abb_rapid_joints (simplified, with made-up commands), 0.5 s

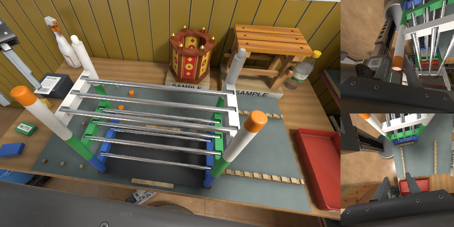R joints 155 44 -122 121 -77 56 -112, 361 -294 521, -13 13 -98, 99 8 -12, 44. L joints 151 68 -118 128 -76 68 39, 288 318 493, -33 -51 -80, 83 -55 0, 44. Torso joints 851. Base. Head 9 54. Camera 122 11 716, 58 9 -81, 15 -99 0
T_ROB_R: MoveAbsJ [155.2,44.3,-121.6,121.3,-77.4,55.9,-112.1], v10, fine, tool0;
T_ROB_R: g_MoveTo 44.3;
T_ROB_L: MoveAbsJ [151.3,68.1,-118.0,127.7,-75.8,67.8,39.0], v10, fine, tool0;
T_ROB_L: g_MoveTo 44.4;
Set_torso [850.7];
Set_base [0.0,0.0,0.0];
Set_head [8.6,54.4];

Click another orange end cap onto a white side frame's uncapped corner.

T_ROB_R: MoveAbsJ [155.0,44.2,-121.6,121.2,-77.3,55.8,-112.0], v10, fine, tool0;
T_ROB_L: MoveAbsJ [156.7,59.7,-123.3,114.9,-78.9,68.7,39.3], v150, fine, tool0;
